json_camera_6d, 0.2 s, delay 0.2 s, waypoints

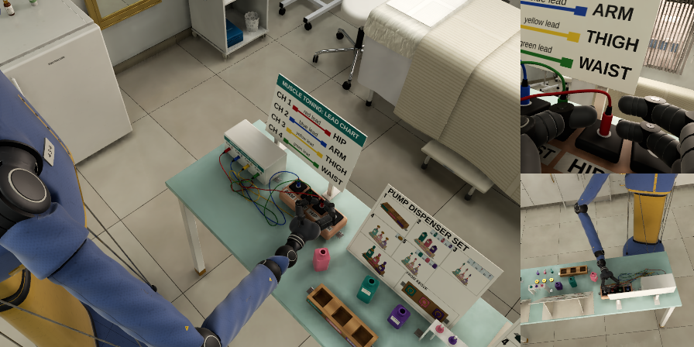R 227 103 1714, 53 -67 51, 84 33 -43, 21, tips 0 -23 158, 15 21 160, -15 21 160. Base. Camera 2337, 0 -60 -80
{"arm": {"position": [0.227, 0.103, 1.714], "rotation": [-0.122, -0.659, -0.742, 0.838, 0.333, -0.433], "gripper": 0.021, "thumb": [0.000, -0.023, 0.158], "index": [0.015, 0.021, 0.160], "middle": [-0.015, 0.021, 0.160]}, "base": [0.000, 0.000, 0.000]}

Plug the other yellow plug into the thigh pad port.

{"arm": {"position": [0.215, 0.112, 1.695], "rotation": [-0.114, -0.670, -0.734, 0.839, 0.331, -0.433], "gripper": 0.021, "thumb": [0.000, -0.022, 0.158], "index": [0.015, 0.021, 0.160], "middle": [-0.015, 0.022, 0.160]}, "base": [0.000, 0.000, 0.000]}
